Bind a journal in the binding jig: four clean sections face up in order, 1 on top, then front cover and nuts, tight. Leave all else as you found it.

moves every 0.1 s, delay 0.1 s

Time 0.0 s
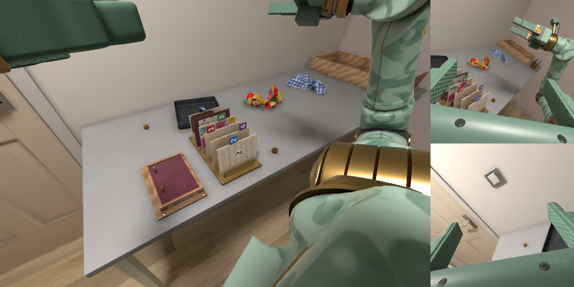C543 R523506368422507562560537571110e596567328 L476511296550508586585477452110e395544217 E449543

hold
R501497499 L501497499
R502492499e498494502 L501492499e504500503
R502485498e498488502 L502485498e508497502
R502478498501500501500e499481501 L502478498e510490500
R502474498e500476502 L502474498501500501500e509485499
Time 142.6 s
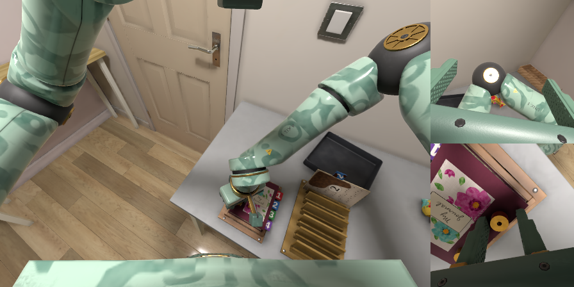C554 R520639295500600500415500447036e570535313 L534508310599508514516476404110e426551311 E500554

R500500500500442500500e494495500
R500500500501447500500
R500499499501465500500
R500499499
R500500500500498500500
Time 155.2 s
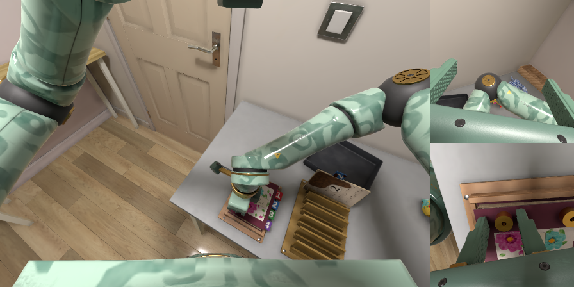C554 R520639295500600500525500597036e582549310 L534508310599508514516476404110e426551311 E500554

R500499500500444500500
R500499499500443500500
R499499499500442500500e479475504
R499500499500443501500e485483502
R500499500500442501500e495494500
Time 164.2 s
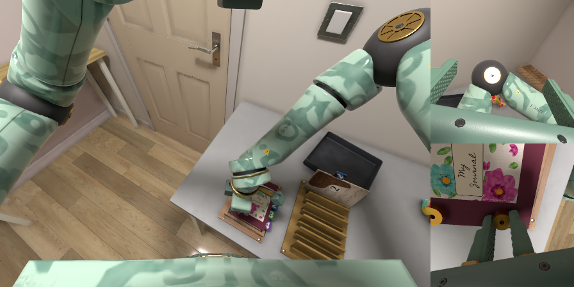C554 R520639295500600500482500402019e566531313 L534508310599508514516476404110e426551311 E500554

R500500499500523500500
R500500500500544500500
R500500499499555500500
R500500499499558500500
R500500499499558500500
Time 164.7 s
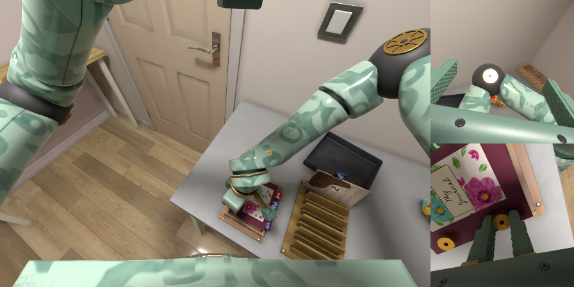C554 R520640295500600500428500431019e571536313 L534508310599508514516476404110e426551311 E500554

R500500499500558500500
R500500499500557500500e520526494
R500500499500557500500
R500500499499558500500
R500500499499558500500
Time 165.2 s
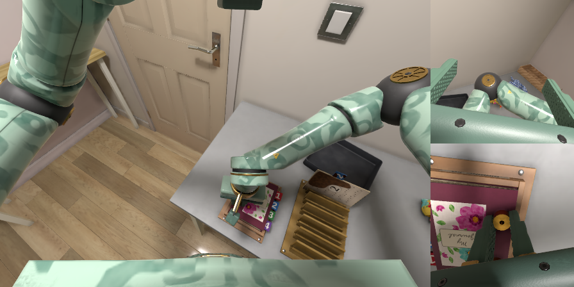C554 R520640295501600501404500527019e581549310 L534509310599508514516476404110e426551311 E500554

R499500499500558500500
R499500499500557500500
R499500499500557500500
R500500499500557500500
R500500500500558500500
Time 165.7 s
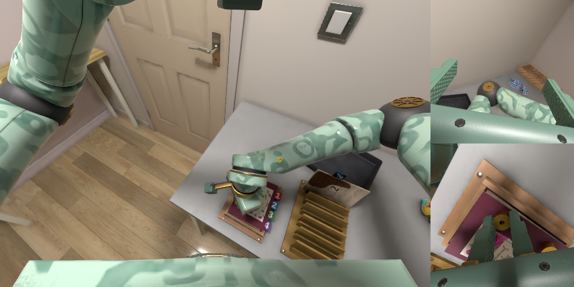C554 R520640295501600500475500597019e587560306 L534509310599508514516476404110e426552311 E500554

R500500500499557500500
R500500500500557500500
R500500500500557500500
R500500500500557500500e504515492
R500500500500558500500e502505497
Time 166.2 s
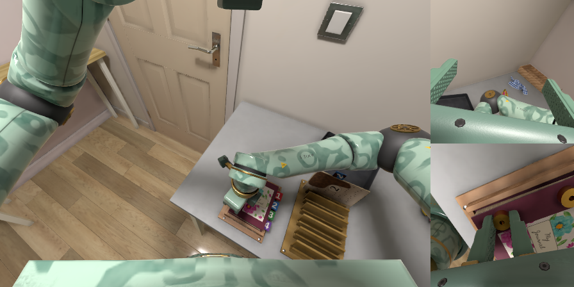C554 R520640295500600500571500571019e591571300 L534509310599508514516476404110e426551311 E500554

R500500500500558500500e500499500
R500500501500559500500e500500499
R500500501500560499500e500502499
R501500501499560499500e500501500
R501500500499561500500e501500500
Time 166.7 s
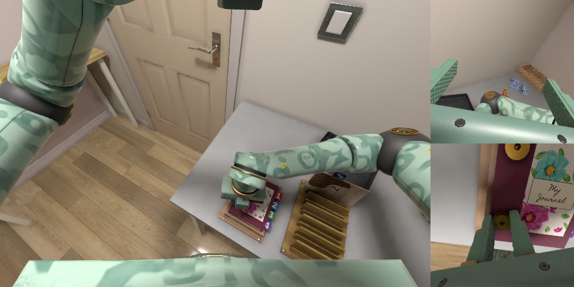C554 R520640295500600500597500477021e591573299 L534508310599508514516476404110e426551311 E500554

R501500499500556500500e501502499
R501500499500537499500
R501500499500515499500
hold
hold
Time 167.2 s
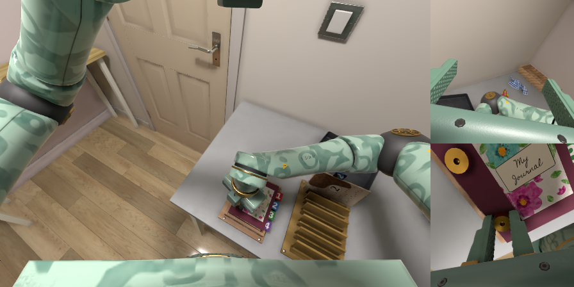C554 R520640295500600500566500425019e592573299 L534508310599508514516476404110e426551311 E500554

R500500499500519500500e499499500
R500500499500535499500
R501500499499542499500e501509494
R501500499499539500500
R501500499500525500500
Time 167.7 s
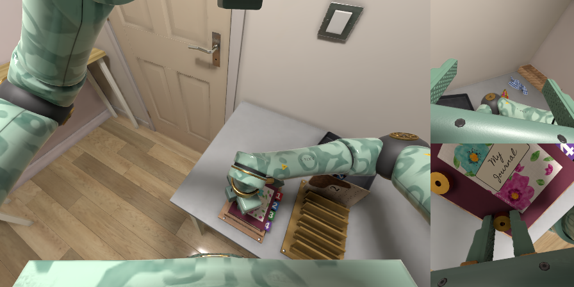C554 R520640295500600500527500404020e592575298 L534508310599508514516476404110e426551311 E500554

R500500499500510500500
hold
hold
R500500499500500500526
hold
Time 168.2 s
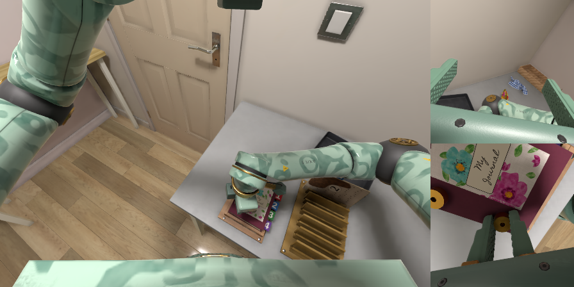C554 R520640295500600500511501401019e592577296 L534508310599508514516476404110e426551311 E500554

hold
hold
R502494501500498500500
R504484503500495500500
R510475508502492501500
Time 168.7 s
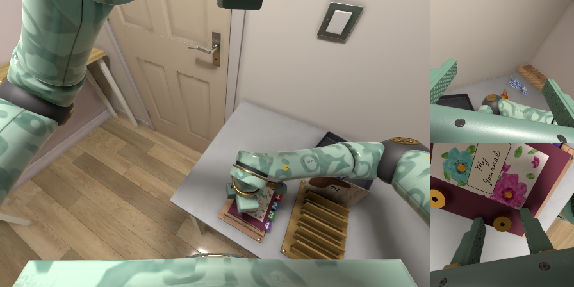C554 R520638295500600500513500401045e593577296 L534508310599508514516476404110e426551311 E500554

R518469514505490503500
R526470519508490505500
R532475523509491505500
R536480527509492505500
R538484528509493505500
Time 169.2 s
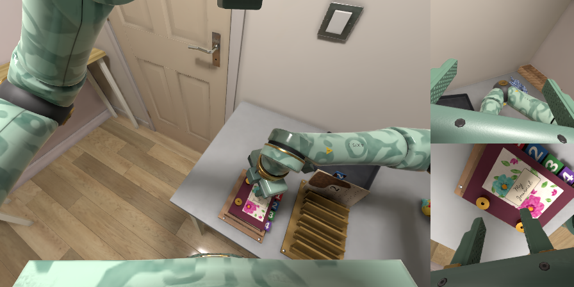C554 R533624305492599511529513405045e607565293 L534508310599508514516476404110e426551311 E500554

R535488525508494504500
R528492520506496503500
R517496513504498502500
R507498506
hold
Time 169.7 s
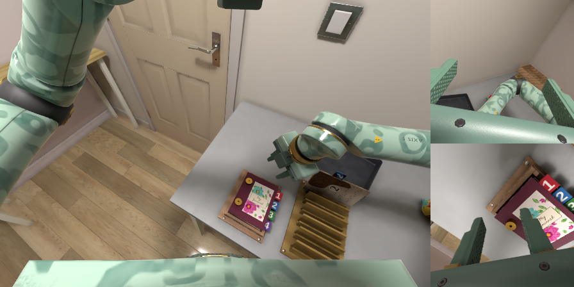C554 R547620315485597521535525410045e623559280 L534508310599508514516476404110e426551311 E500554

hold
R500500499
hold
hold
hold
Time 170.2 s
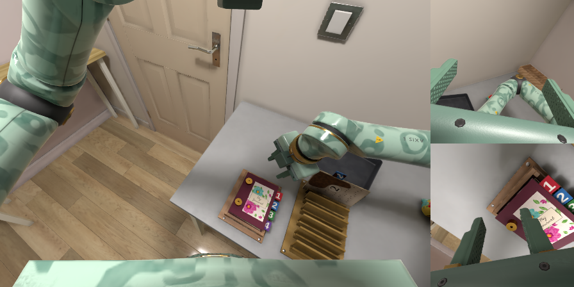C554 R547620315485597521535525410045e623559280 L534508310599508514516476404110e426551311 E500554

hold
hold
hold
hold
hold
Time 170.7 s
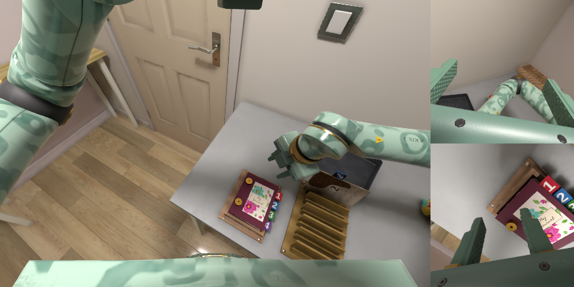C554 R547620315485597521535525410045e623559280 L534508310599508514516476404110e426551311 E500554

done
